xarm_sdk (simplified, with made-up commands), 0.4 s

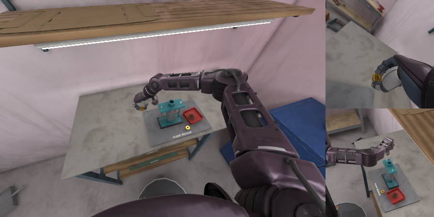R 517 59 1051, 1 0 -100, 20 98 0, 20, tips 13 22 105, 20 54 105, 6 55 106, -8 35 48, -18 35 43. Base. Head -7 52. Camera 127 -11 1525, 62 -7 -78, -12 -99 0
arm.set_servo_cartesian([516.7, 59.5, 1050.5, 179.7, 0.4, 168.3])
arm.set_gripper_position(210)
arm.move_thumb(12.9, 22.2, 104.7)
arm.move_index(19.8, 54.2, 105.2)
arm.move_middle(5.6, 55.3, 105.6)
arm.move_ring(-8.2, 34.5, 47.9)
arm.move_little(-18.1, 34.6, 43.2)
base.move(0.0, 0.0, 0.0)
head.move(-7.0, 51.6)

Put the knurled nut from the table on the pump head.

arm.set_servo_cartesian([502.2, -1.4, 1096.0, 180.0, -0.1, 186.5])
arm.set_gripper_position(57)
arm.move_thumb(13.9, 37.3, 100.6)
arm.move_index(18.8, 47.4, 103.2)
arm.move_middle(5.2, 46.5, 102.5)
arm.move_ring(-9.0, 35.3, 47.2)
arm.move_little(-18.0, 35.3, 42.5)
